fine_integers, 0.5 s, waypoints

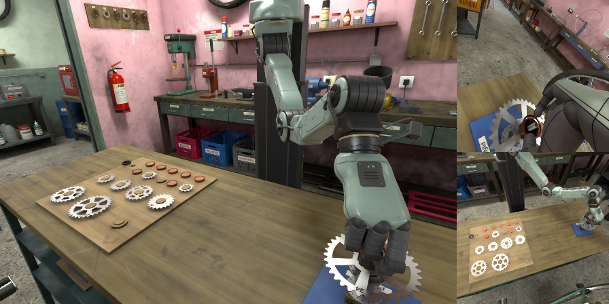R 775 312 134, -7 -1 -100, 98 20 -7, 20, tips 23 29 129, 23 83 131, 8 52 81, -13 50 72. Base. Camera 1150 226 450, -86 -36 -37, -36 93 -5
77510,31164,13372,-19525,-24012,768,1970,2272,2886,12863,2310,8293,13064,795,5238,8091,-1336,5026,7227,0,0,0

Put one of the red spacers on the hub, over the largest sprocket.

77195,31094,13170,-19621,-24136,366,449,2299,3145,12738,2379,7817,12913,791,5239,8168,-1334,5029,7218,-1,0,1
